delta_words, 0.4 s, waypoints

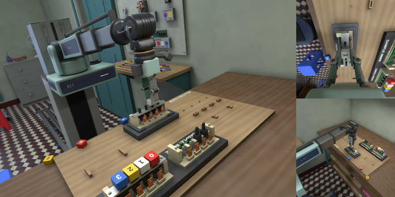R -27 247 592, 0 100 0, 62 0 -78, 23. Base. Camera 352, -6 38 92, 99 15 0

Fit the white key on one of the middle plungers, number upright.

R down 14 tipaway 0 close 10 B500500500
